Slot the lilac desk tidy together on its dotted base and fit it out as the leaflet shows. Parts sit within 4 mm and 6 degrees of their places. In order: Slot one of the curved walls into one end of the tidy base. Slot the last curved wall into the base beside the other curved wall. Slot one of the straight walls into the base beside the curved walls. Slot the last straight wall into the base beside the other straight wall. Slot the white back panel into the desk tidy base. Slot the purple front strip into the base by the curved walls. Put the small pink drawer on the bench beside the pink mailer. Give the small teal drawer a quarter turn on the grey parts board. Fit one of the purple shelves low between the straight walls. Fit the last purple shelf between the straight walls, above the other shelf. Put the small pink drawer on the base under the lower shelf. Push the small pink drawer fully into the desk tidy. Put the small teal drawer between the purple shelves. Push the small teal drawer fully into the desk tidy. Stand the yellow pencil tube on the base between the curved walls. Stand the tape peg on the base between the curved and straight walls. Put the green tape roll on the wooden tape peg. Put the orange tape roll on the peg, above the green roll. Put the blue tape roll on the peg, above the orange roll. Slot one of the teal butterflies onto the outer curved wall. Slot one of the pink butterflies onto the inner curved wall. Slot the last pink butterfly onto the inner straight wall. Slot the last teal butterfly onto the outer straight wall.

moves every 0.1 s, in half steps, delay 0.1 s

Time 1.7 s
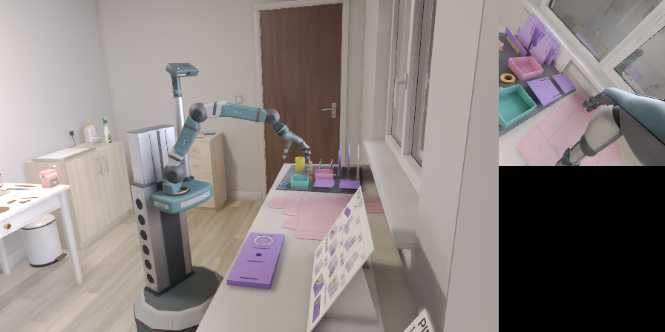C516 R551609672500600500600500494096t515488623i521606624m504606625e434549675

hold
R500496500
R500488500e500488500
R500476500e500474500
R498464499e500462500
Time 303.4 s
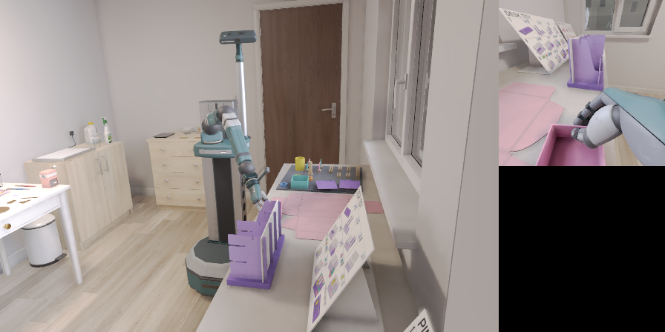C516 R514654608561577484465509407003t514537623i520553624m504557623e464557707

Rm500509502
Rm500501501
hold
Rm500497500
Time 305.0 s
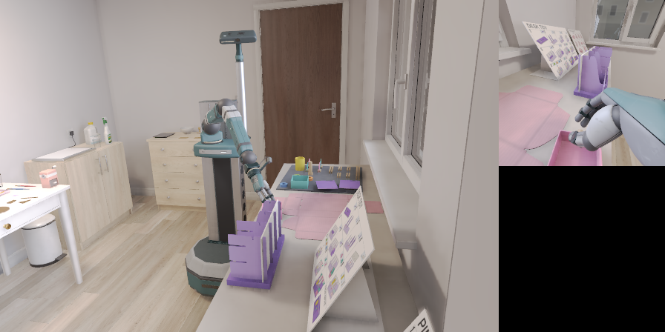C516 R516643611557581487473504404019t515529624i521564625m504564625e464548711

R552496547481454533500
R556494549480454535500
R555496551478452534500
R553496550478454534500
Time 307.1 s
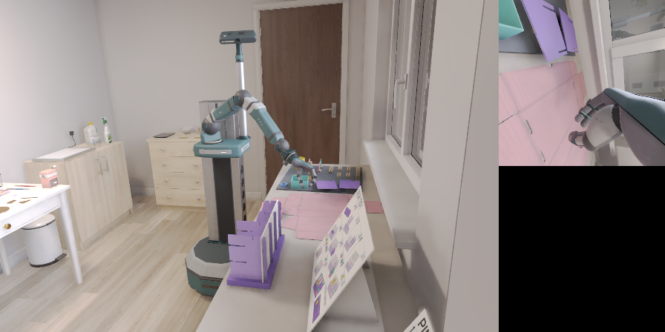C516 R562641655497581441599494487019t515529624i521564625m504564625e487539732

hold
R502498501
hold
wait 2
B497500500
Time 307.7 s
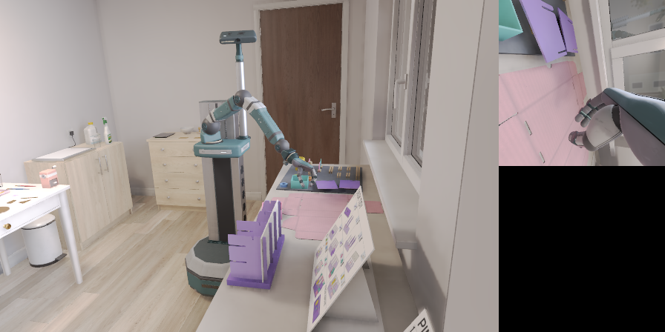C516 R562641655497581442599494487019t515529624i521564625m504564625e487539732

B488500499
B475500497
R499498504 B463500496
B453500495
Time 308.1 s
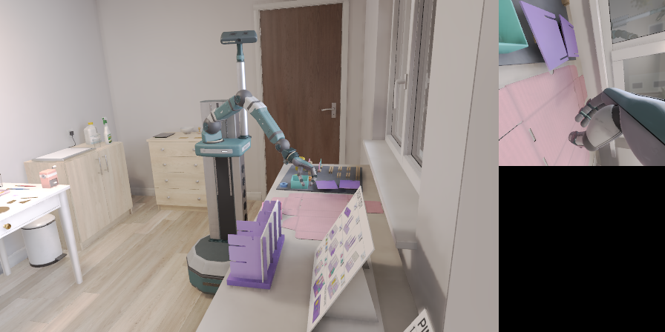C516 R564641662497581442599494487019t515529624i521564625m504564625e488539737

B446500494
B440500493
B438501492
B439501492
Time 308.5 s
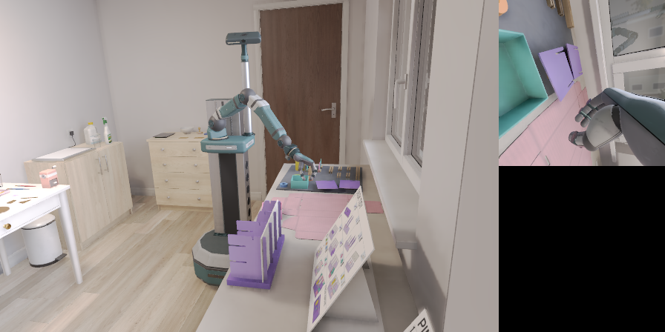C516 R568641684496581442599494485019t515529624i521564625m504564625e493539759

B442500495
B448500496
B457500495
B468500496
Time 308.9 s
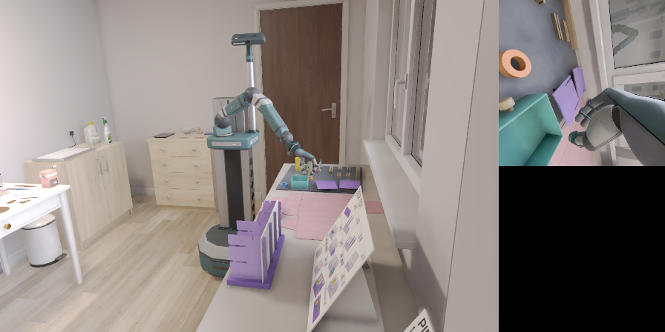C516 R572641705495581442598494483019t515529624i521564625m504564625e499539782

B480500498
hold
hold
hold
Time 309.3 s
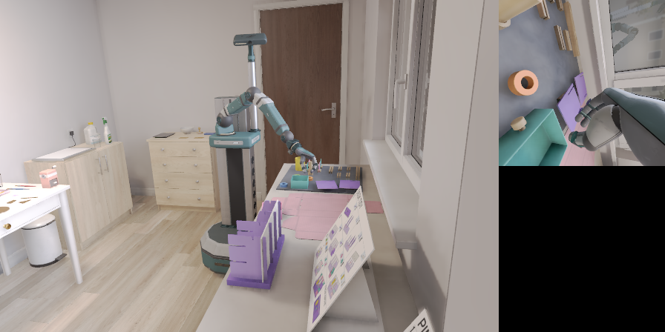C516 R573641711494581442598494483019t515529624i521564625m504564625e501539791

hold
hold
hold
R498504499
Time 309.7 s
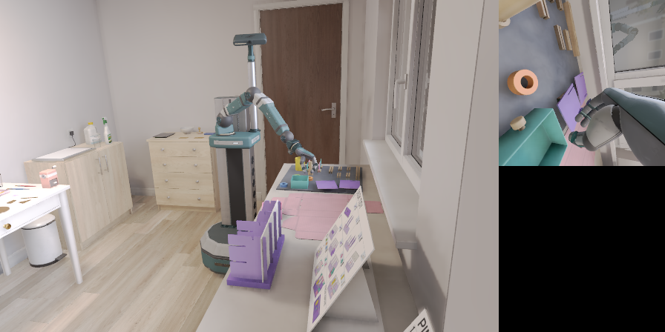C516 R573641711494581442598494483019t515529624i521564625m504564625e501539791

R498522496
R495542494
R496550495
R498548499
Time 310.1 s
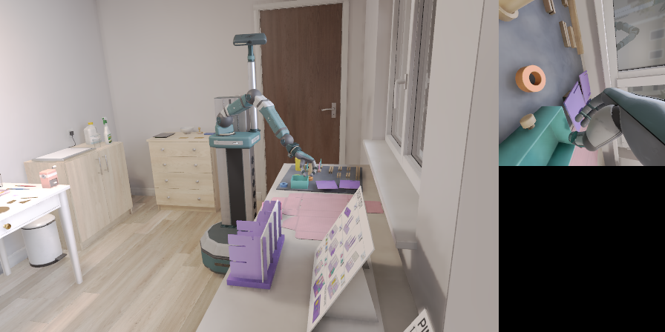C516 R572648710494581442598495482019t515529624i521564625m504564625e502542789

R499530502
hold
hold
R500498500t500505500i500497500m500495500
hold
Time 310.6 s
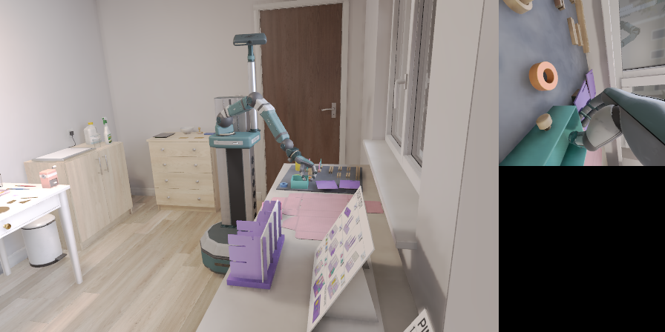C516 R572653710494581442598494482019t515529624i521564625m504564625e504547788

Rt500505500i500497500m500495500
Rt500505500i500497500m500495500
Rt500505500i500497500m500495500
Rt500505500i500496500m500495500
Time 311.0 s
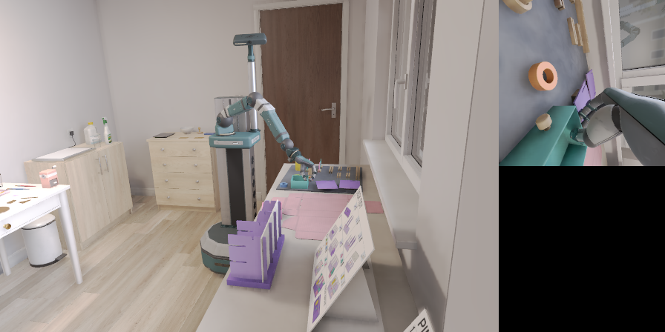C516 R572653710494581442598494482008t515535624i521560625m504558625e504547788

Rt500505500i500496501m500495500
Rt500500499i500496501m500499500
Rt500500499i500495500
Rt500508498i500496498m500496498
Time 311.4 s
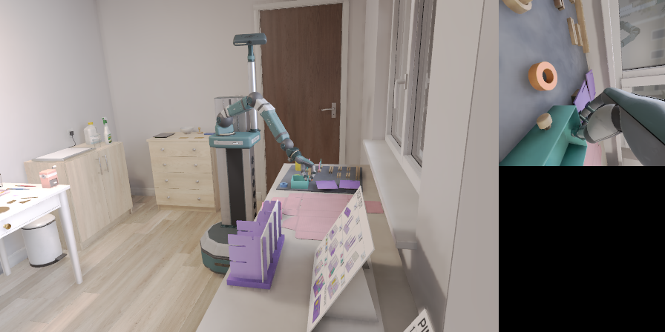C516 R572653710494581442598494482001t515539625i521556626m504554626e504547788

Rt502519494i499491495m500493497
Rt503528488i499485492m500490495
Rt503529487i499483492m501489495
Ri498483492m501489494
